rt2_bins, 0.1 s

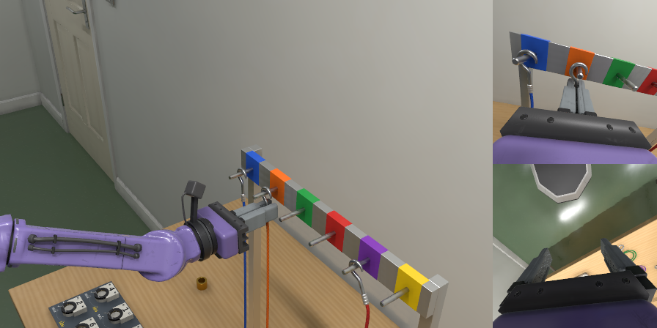R 356 51 242, 0 0 -100, 0 100 0, 94. L 765 522 543, 91 41 0, 41 -91 6, 7. Base. Camera 586 -276 1149, 15 84 -53, 98 -18 -1

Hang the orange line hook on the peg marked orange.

0 128 128 128 128 128 128 0 128 128 128 128 128 128 255 128 128 128
